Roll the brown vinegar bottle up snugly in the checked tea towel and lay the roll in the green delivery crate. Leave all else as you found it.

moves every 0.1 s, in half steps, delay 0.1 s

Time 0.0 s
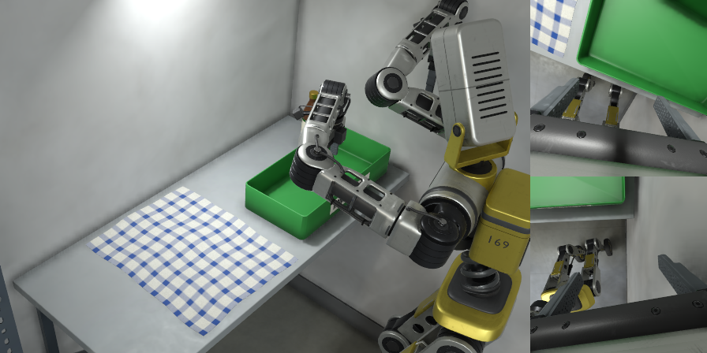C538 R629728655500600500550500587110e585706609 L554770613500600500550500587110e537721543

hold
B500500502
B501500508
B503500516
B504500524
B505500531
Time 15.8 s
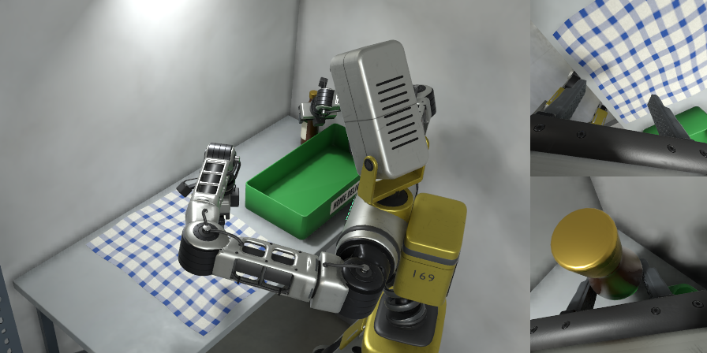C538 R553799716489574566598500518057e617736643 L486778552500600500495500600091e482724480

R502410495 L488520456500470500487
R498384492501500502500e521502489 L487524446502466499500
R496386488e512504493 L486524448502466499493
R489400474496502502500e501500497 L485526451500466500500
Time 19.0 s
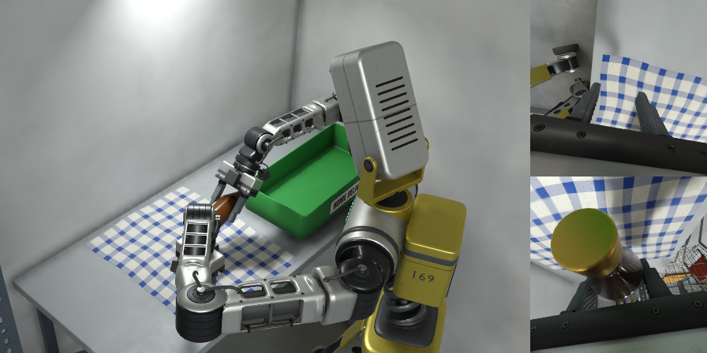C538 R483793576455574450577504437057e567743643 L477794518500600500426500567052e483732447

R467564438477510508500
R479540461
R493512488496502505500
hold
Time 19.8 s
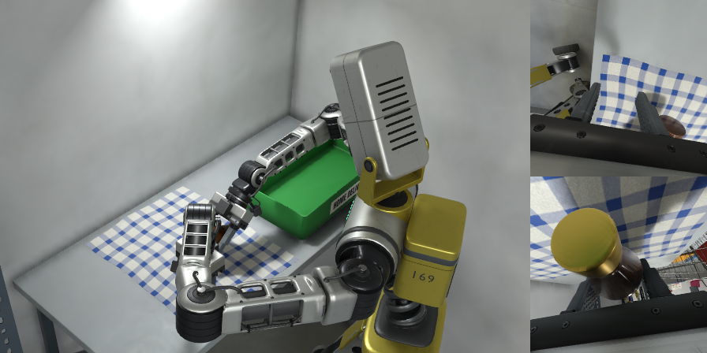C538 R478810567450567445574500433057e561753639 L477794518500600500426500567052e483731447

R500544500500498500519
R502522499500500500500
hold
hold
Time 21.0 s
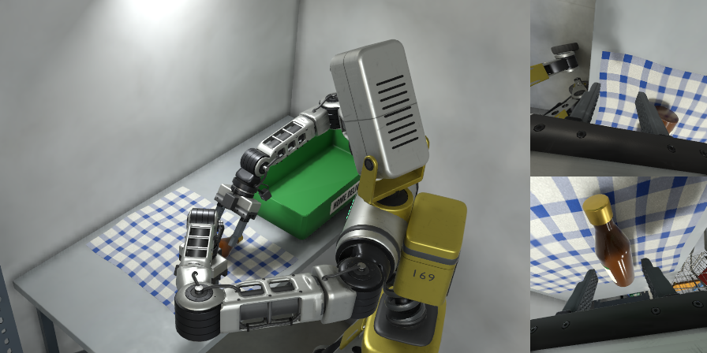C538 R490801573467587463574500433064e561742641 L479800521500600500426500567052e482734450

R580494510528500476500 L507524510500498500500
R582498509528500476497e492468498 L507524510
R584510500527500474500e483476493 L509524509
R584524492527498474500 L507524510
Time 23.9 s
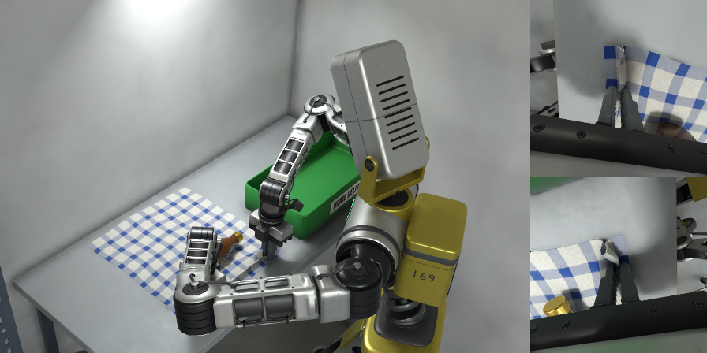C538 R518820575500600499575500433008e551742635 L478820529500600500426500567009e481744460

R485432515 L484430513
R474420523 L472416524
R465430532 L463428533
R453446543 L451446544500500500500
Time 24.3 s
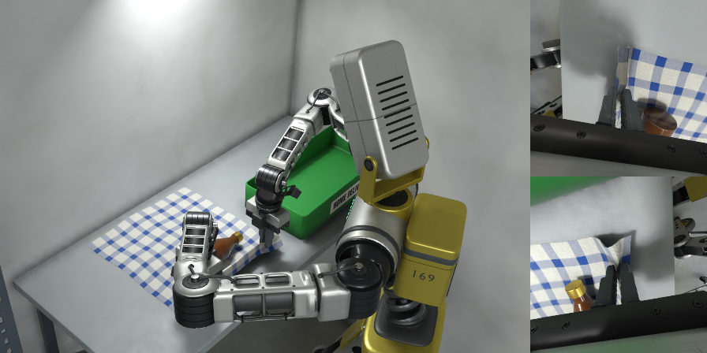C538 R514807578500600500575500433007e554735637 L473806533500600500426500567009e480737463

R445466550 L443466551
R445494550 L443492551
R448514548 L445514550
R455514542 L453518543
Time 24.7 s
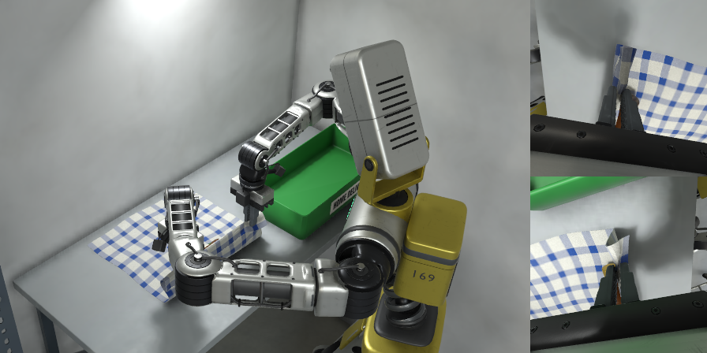C538 R503802589500600500575500433007e554734638 L462801543501600500426501567009e481737477

R458508536 L460510535
R462516531 L464516530
R466528530e487504493 L468530529
R475538525 L474540523
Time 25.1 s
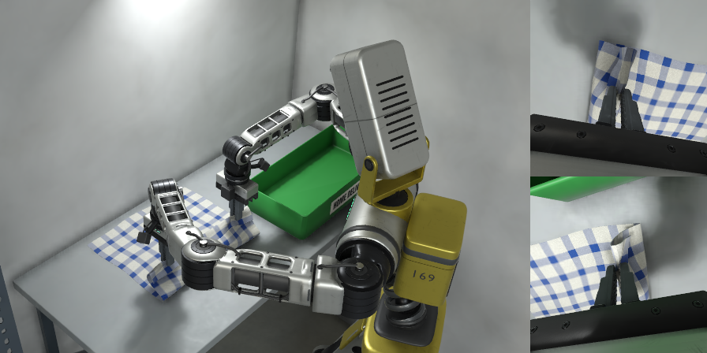C538 R494805597500600500575500433007e552735636 L453805551501600500426501567008e483740488

R483538516500500500515 L482540514501500502514
R491528509 L489526508
R494512506 L494512506
hold
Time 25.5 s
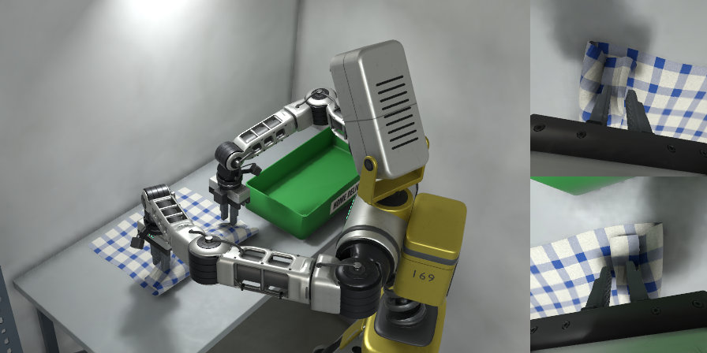C538 R490812600501600500575499433022e550738635 L449812554500600500426500567023e485744493

hold
L498500501
R500500500
hold
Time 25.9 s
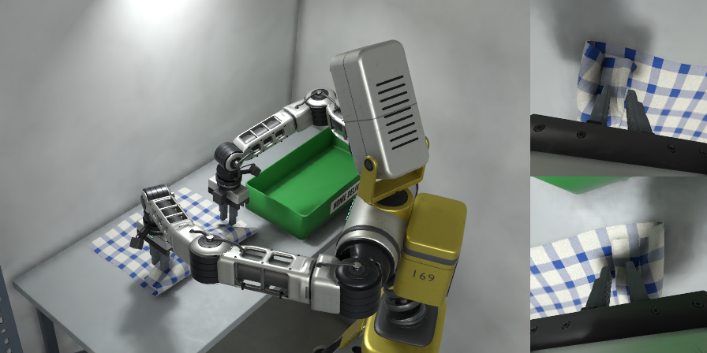C538 R490812600500600500575500433022e550738635 L449812555500600500426500567023e485744493

hold
R490478510500500500504 L491480509
R481456515501500502508 L482456514500500500508
R486436494500500504500 L490434494
R498432462498498508500 L504428461500500500511
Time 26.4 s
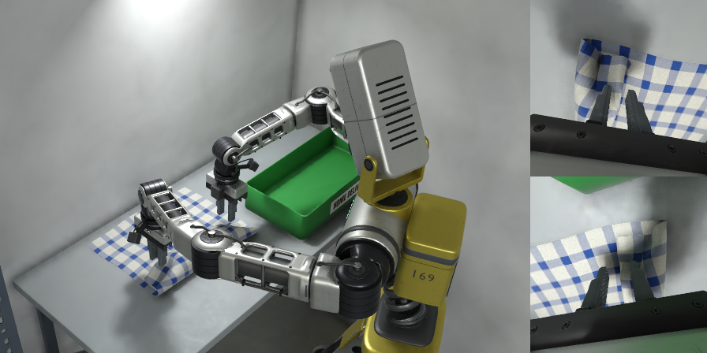C538 R488805602499600500574501433030e550734635 L447805556500600500426500567023e485740495

R497454427497498515500 L511444426
R494484404496498522500 L514470402500500500513
R491498394495498525500 L513484393499500498500
R493500393495498525500 L512486391
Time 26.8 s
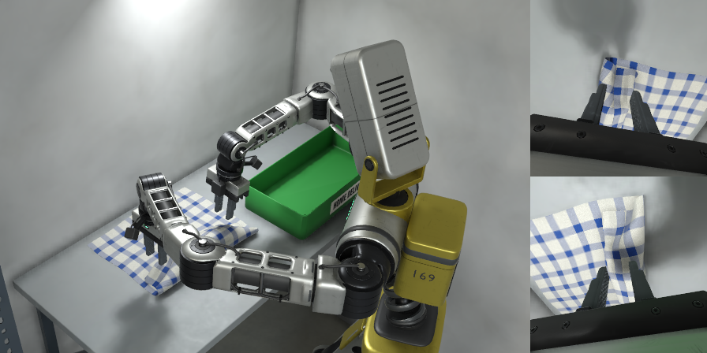C538 R487797585486599498575509434030e547733633 L449795539499600500426499567036e480734471

R498508394494498523500e461506469 L512486391
R504518396494498523500e460512467 L512486391499500498505
R511532401496498522500 L512486391
R516538412496498518500 L513488400
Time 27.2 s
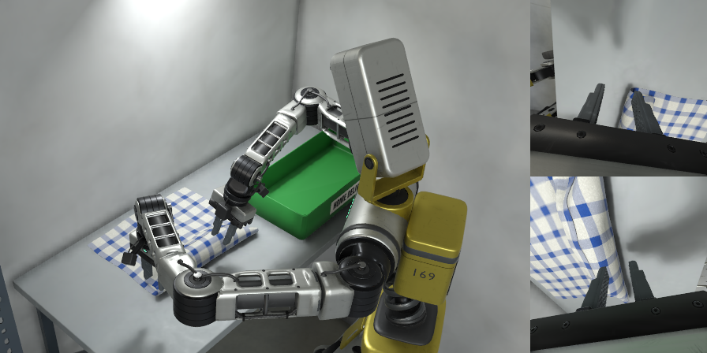C538 R487800562469595494573520435030e538736626 L452792516500600500426500567041e483732447

R512524446497498511500 L508490439
R504508482 L503498480
L500500500
hold
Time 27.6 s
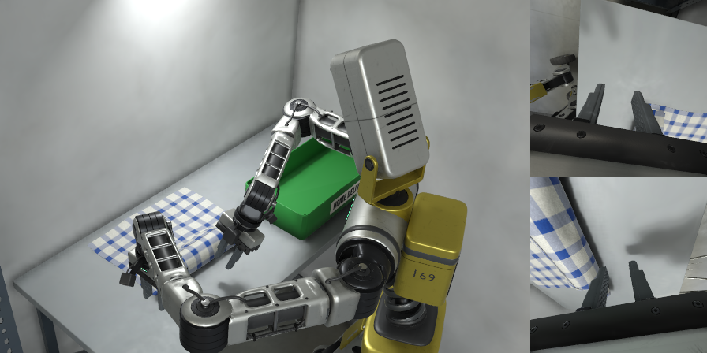C538 R489804552462592492572524435030e535739622 L453790505500600500426500567041e485731440

hold
hold
R488526511501502502524
R478550518502504504500
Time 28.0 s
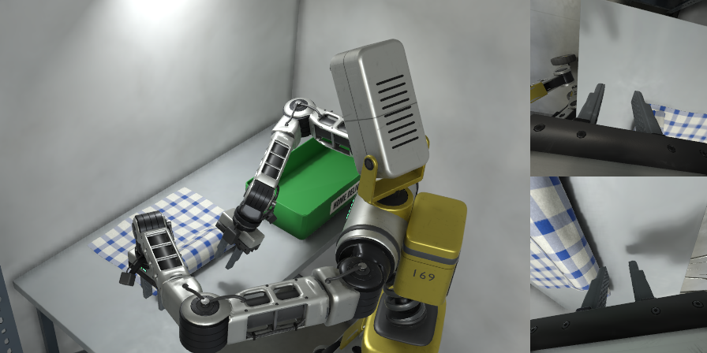C538 R488806553462592493572525435037e536740622 L453790505500600500426500567041e485731441

R481548519
R483526516
R477500521503500501500e503492505
R469480528504500503500e500476504
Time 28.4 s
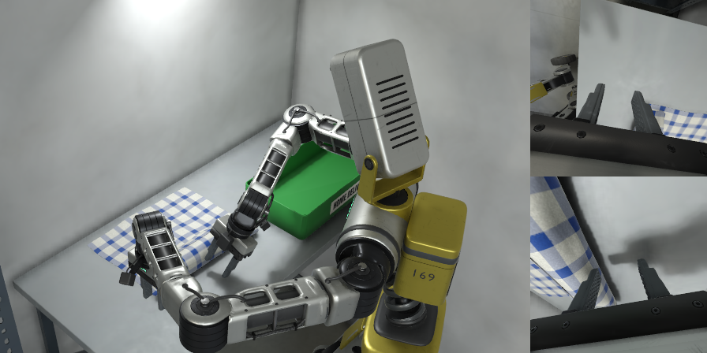C538 R483813558461592494571526435054e536743623 L453790505500600500426500567041e485731441

R465476532505500504500 Le500498500
R463482533502500504500 L500500500
R463486533502500504500
R464492535
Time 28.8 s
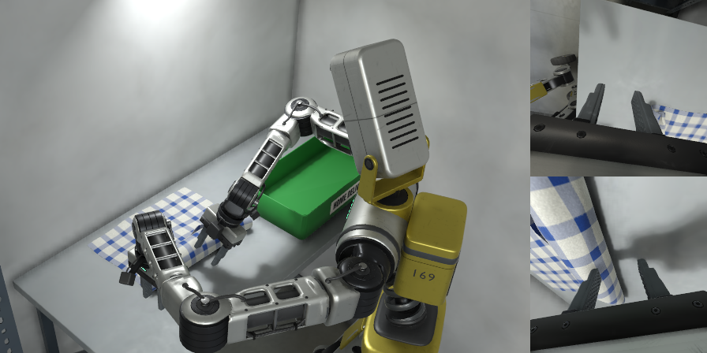C538 R475809565459591496570529435054e537739624 L453790505500600500426500567041e485731441

R462492536501500502500
R461494537502500504500
R461500537504500503500
R461506537504500503500
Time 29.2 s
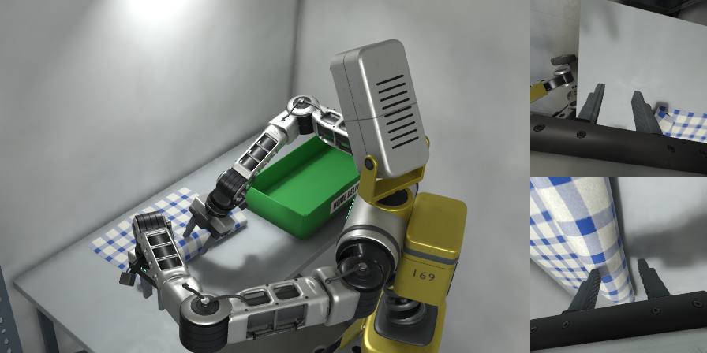C538 R467807573457590498570532436055e538738625 L453790505500600500426500567041e485731441

R462512536
R463516533501500502500
R464500530
R467478531
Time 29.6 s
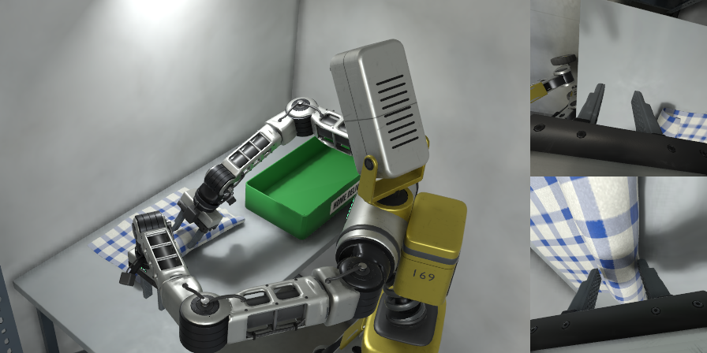C538 R459808580456590499569534436055e537739624 L453790505500600500426500567041e485731441

R467474531501500502497
R465478532
R463484533
R463488533
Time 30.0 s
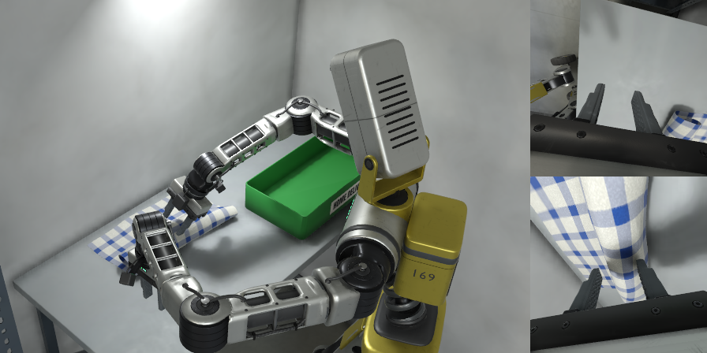C538 R451804587455589499569534436052e536738623 L453790505500600500426500567041e485731441

R463492533
R463494533
R464496535500500500503
R464498535
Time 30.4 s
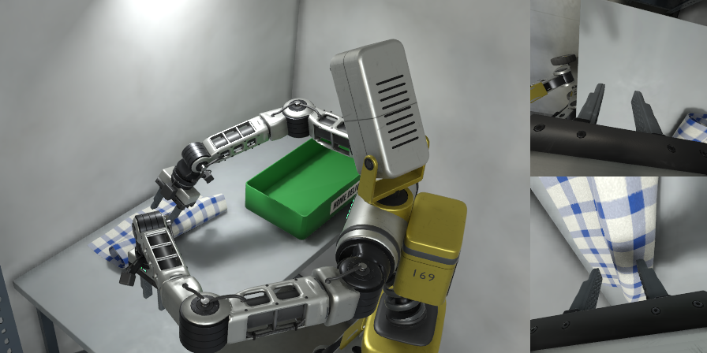C538 R443802595455589499569534436055e534739621 L453790505500600500426500567041e485731441

R462504534
R462506534
R469490530
R483474518502500499496
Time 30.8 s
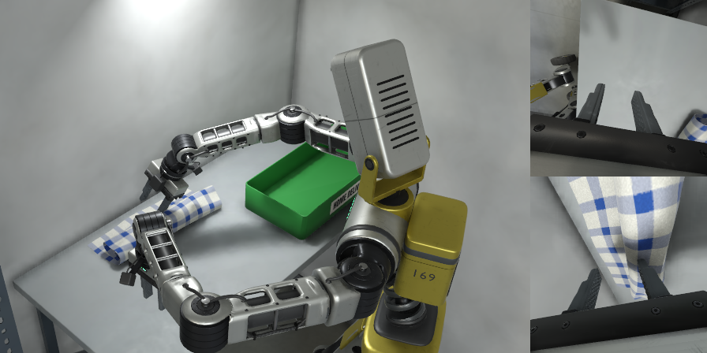C538 R436801602455590499569534436055e530741615 L453790505500600500426500567041e485731441

R515476485499500498500
R548492454495500496496
R566504440494500494500
R566506437494498492496
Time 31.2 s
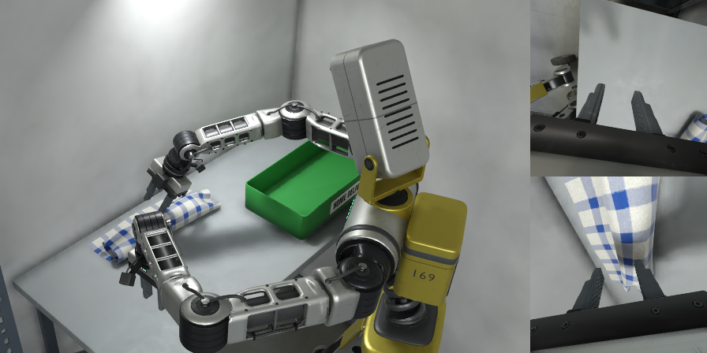C538 R443798594458591497570530436046e534738620 L453790505500600500426500567041e485731441

R565508436494498492500
R565512438494498494488
R562524442495500496500e511496512
R555532450
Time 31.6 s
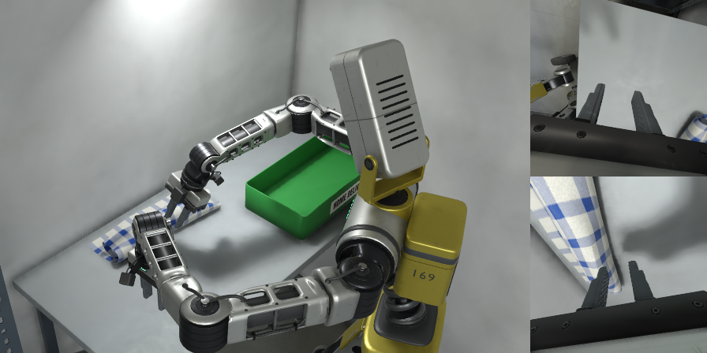C538 R457802581462592493572525435030e537737624 L453790505500600500426500567041e485731441

R533522469
hold
hold
hold
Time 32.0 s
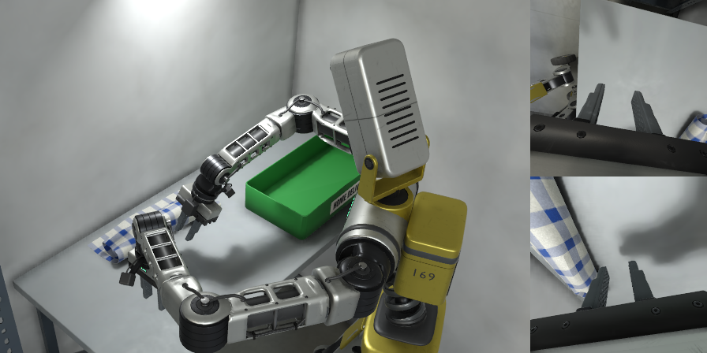C538 R462804577462592492572524435030e538737625 L453790505500600500426500567041e485731441

R482528512498502496525
R464552526495506496500
R468546526495506496500
R480524518
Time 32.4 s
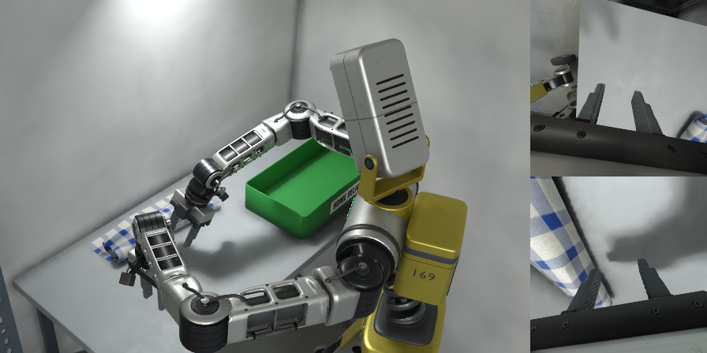C538 R456812581464593491571521432055e536742622 L453790505500600500426500567041e485731441

R479498520504500503500
R470480529506500508500
R464474535507500510500
R462480539508500507500
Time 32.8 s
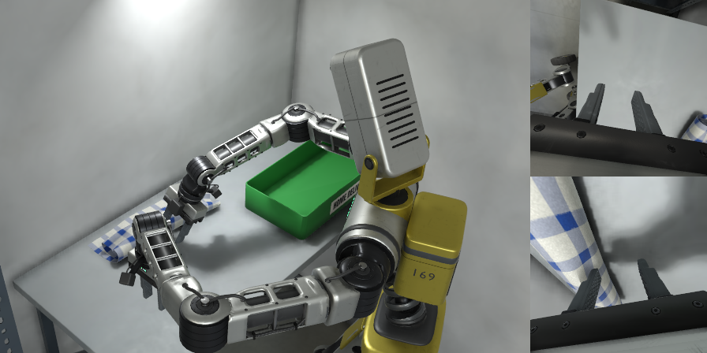C538 R450810587461592494570526433055e535742621 L453790505500600500426500567041e485731441

R461486537506500506500
R461490537505500504500
R461494537504500503500
R462496536504500503500
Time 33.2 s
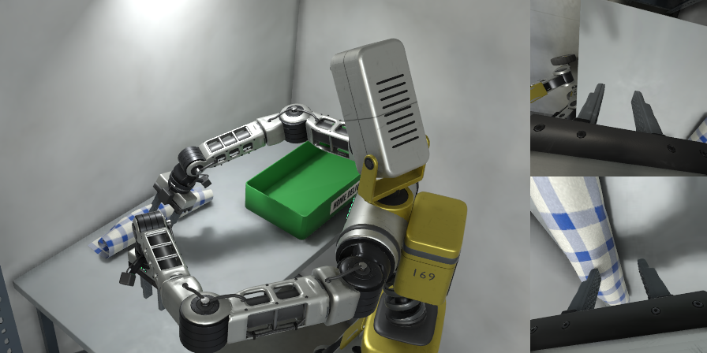C538 R442807595458591498569531434055e532742618 L453790505500600500426500567041e485731441

R462500536505500504500
R461504537506500506500
R461510537506500506500
R462516536503500505517
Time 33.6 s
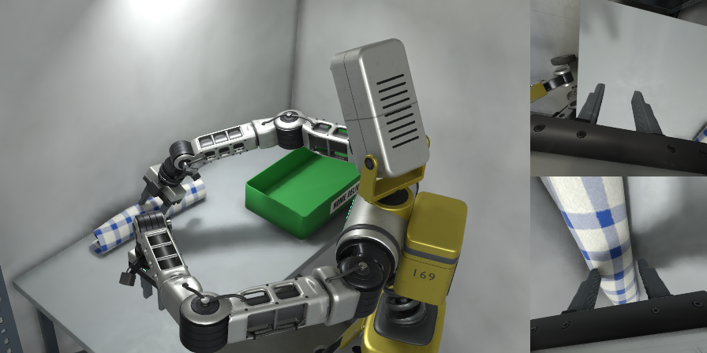C538 R433807603454589501568536436055e528744612 L453790505500600500426500567041e485731441

R482516534502500504500
R500514530501500502516
R496522518
R487532505500500500494
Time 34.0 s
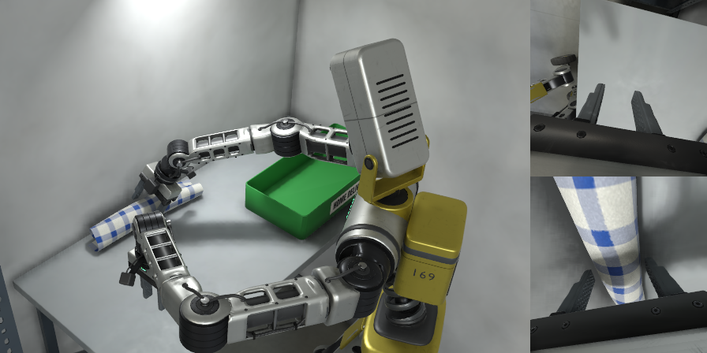C538 R431811609453588502567537436075e527748609 L453790505500600500426500567041e485731441

R487524498
R496510500501500502460
R498502501501500502460
R496504502502502499490
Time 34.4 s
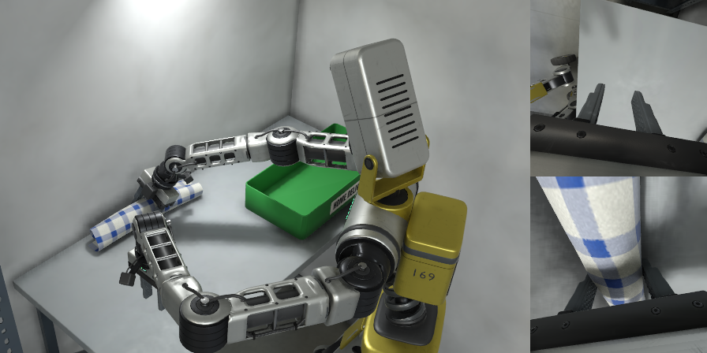C538 R429815609453588502567538436061e525750604 L453790505500600500426500567041e485731441

R498504501502502499490
R500504500500500500490
hold
hold
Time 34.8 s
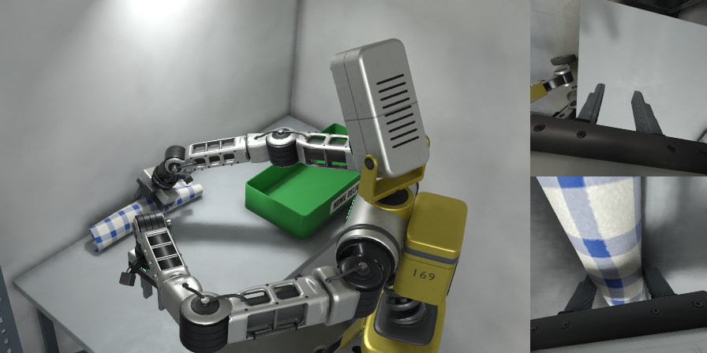C538 R429815609453588502567538436061e525750603 L453790505500600500426500567041e485731441

hold
hold
R510466490500498500500
R524428481500496500500
R536402478500496500500
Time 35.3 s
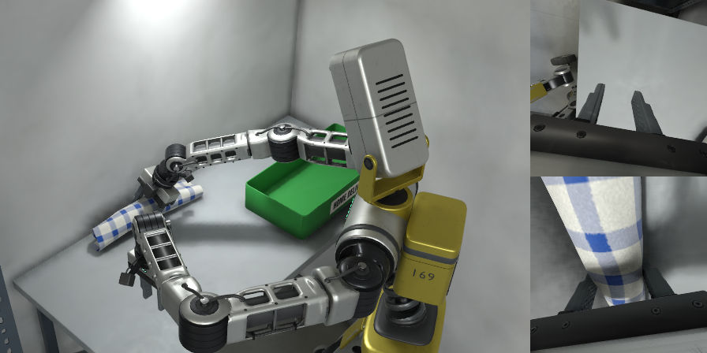C538 R431808607453588502568537437061e528745611 L453790505500600500426501567041e485731441

R552398479500496500500
R568410487499496498500
R583428494
R593440500498500496500
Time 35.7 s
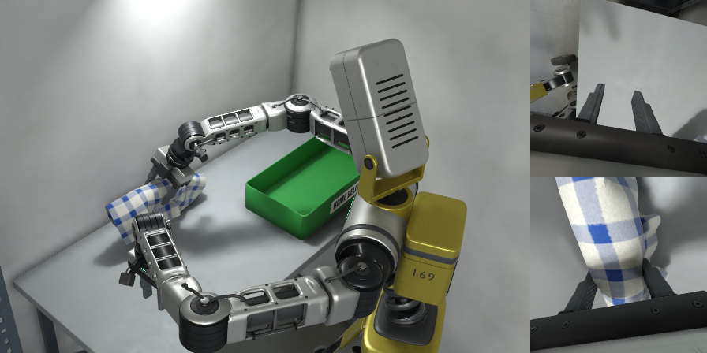C538 R445790604454589500570536438061e539734626 L453790505500600500426500567041e485731441

R597446507500500496500e574462558
R598456518500498496500e578470553
R599468529500498496500e583482549
R597478541498500496500e587490544
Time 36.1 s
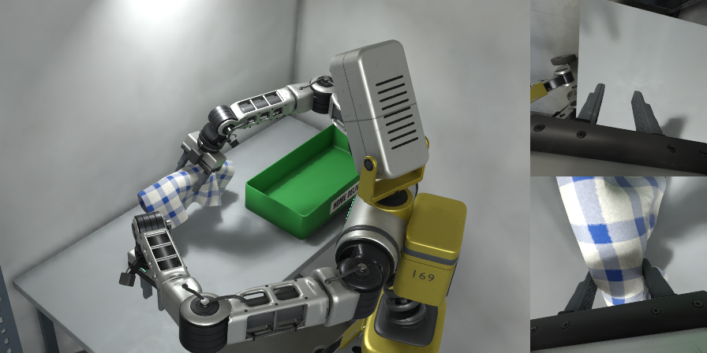C538 R467781608457590500571534439061e556728638 L453790505500600500426500567041e485731441

R596490548497500495500
R594494554
R594496554500498496500
R594494554500498496500
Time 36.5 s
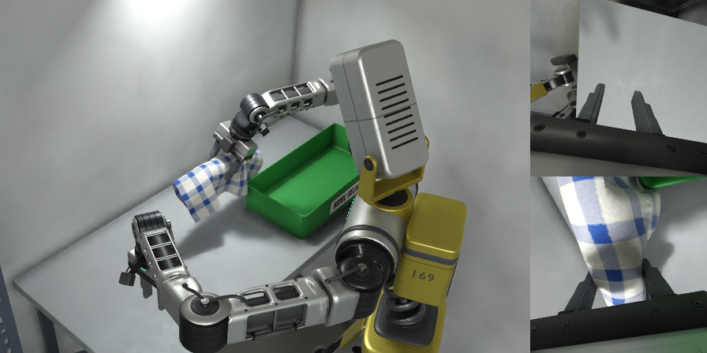C538 R488780619459591498573531439061e577729646 L453790505500600500426500567041e485731441

R594496552500500496500
R594496552500500496500
R594496554500498496500
R594494554500498496500
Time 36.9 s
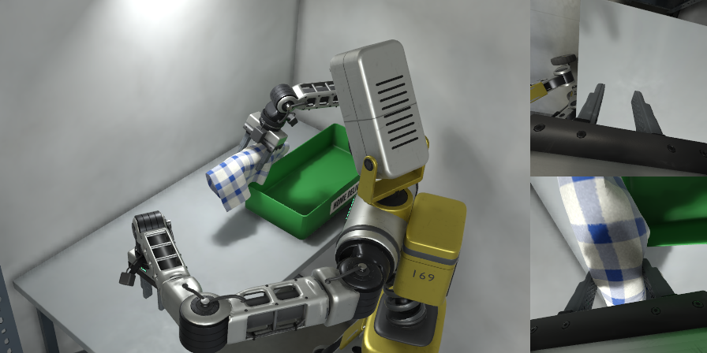C538 R508780631462592497574528439061e600732647 L453790505500600500426500567041e485731441

R594496554500500496500
R594496554500500496500
R594496552500500496500
R592504553499500494500e573524468
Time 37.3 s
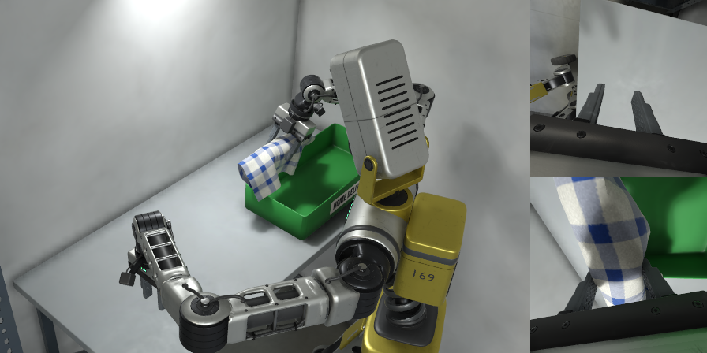C538 R529779643465593496575526439061e620736642 L453790505500600500426500567041e485731441

R590514554498500492500
R584536551497500490500
R576554545496500488500
R549542528495500491500
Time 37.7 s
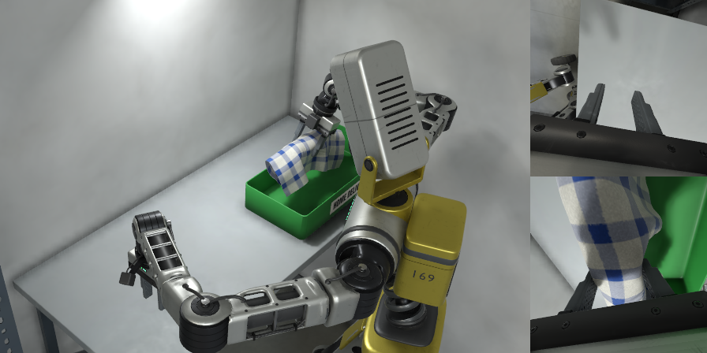C538 R547787654471595494577519439061e632740635 L453790505500600500426500567041e485731441

R519514510
hold
hold
hold
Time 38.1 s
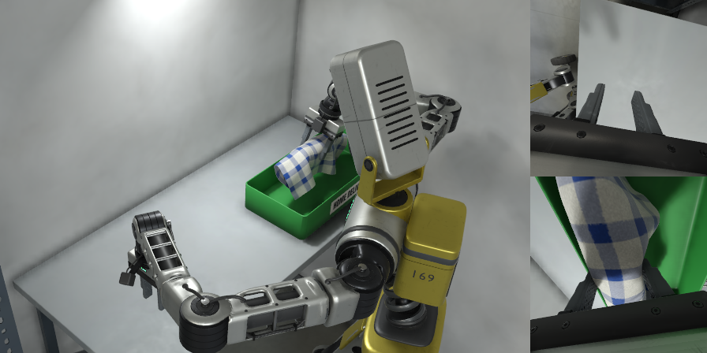C538 R549789655473596492577517439061e632740635 L453790505500600500426500567041e485731441

hold
hold
R497496499
hold
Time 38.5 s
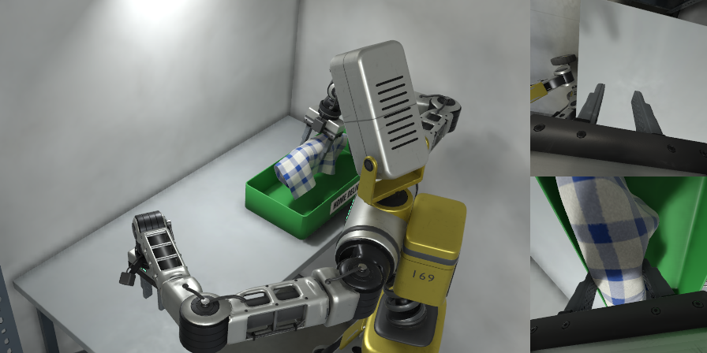C538 R549789655473596493577517439061e632740635 L453790505500600500426500567041e485731441

hold
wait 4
R504542498499500498500
R508584494497500495500e498500501
R527582479494500492500e506508494
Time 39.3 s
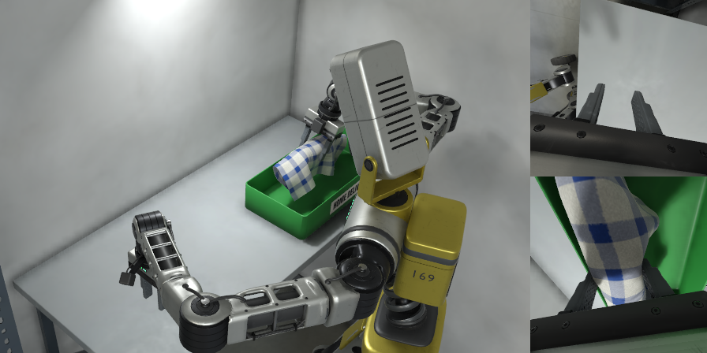C538 R550796655474596492577516438061e632740635 L453790505500600500426500567041e485731441

R544554463492500493500
R554536453493502495500
R553530456491502496500
R541530467486500499500
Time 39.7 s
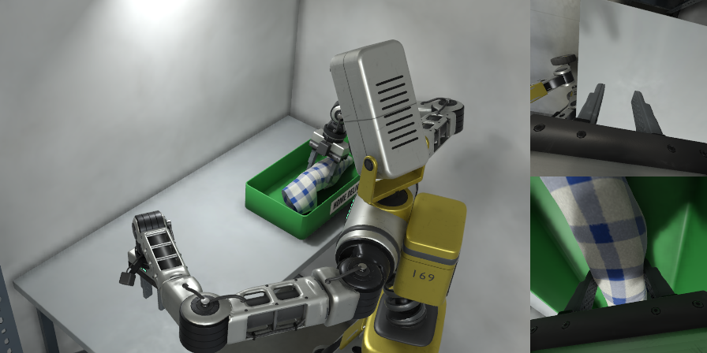C538 R559808647478597487577509437061e638740630 L453790505500600500426500567041e485731441

R526534477485500501517
R514522488489500501500
R506506494
hold
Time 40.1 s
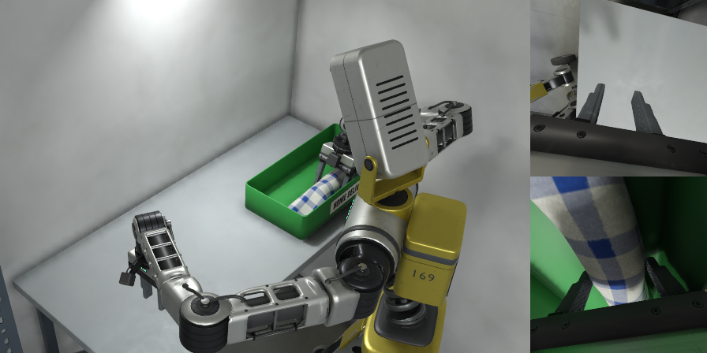C538 R564814642478595478577504437078e640740629 L453790505500600500426500567041e485731441

hold
hold
hold
hold
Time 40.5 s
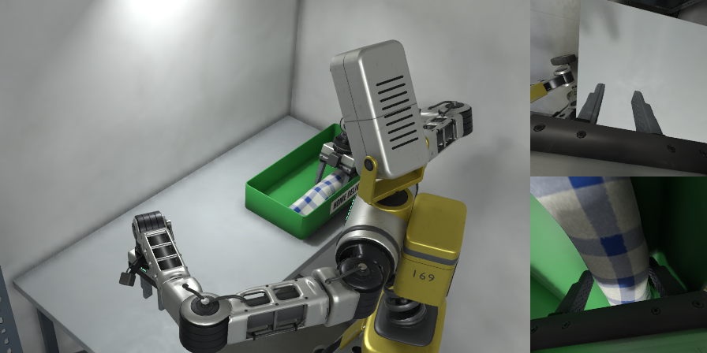C538 R564814642478595478577503437078e640740629 L453790505500600500426500567041e485731441

hold
R501500502
hold
hold
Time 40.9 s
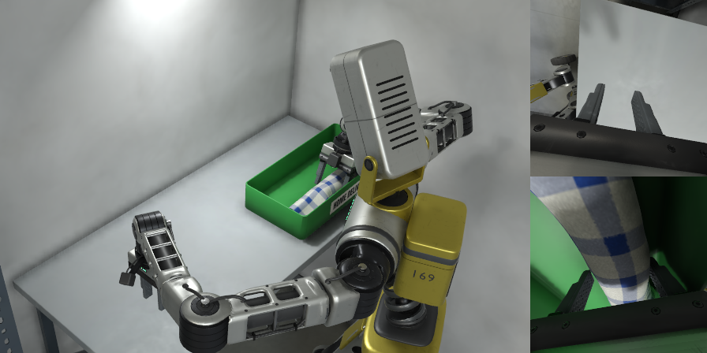C538 R564814643478595478577503437078e640740629 L453790505500600500426500567041e485731441

hold
R505456504e512504489
R507412510501500502500e523508479
R508394511506500506500e524506476
R508396514507500510500e524508476
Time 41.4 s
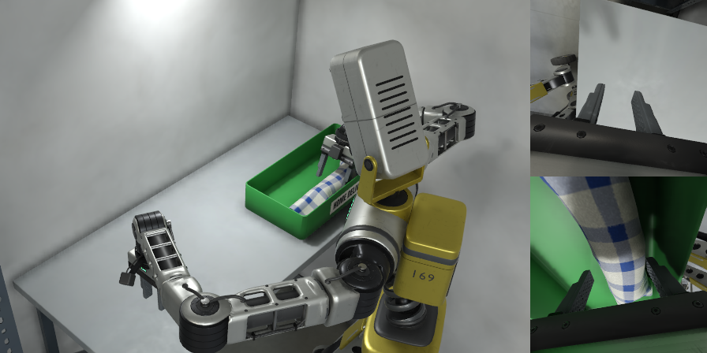C538 R565802644477595479577505437078e644741625 L453790505500600500426500567041e485731441

R506396515509500513500
R505402513512500514500
R504438507
R501480502502500504500
